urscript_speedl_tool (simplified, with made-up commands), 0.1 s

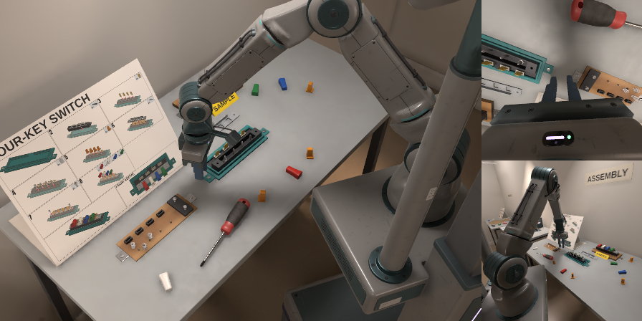R -91 1010 870, 0 100 -1, -25 0 -97, 20. Base. Camera 1076, 0 75 67, 100 -1 0

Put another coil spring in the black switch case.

speedl(in_tool([-0.054, 0.252, -0.007, 0.01, 0.02, 1.13]), a=5)
rq_move(210)
set_base([0.000, 0.000, 0.00])
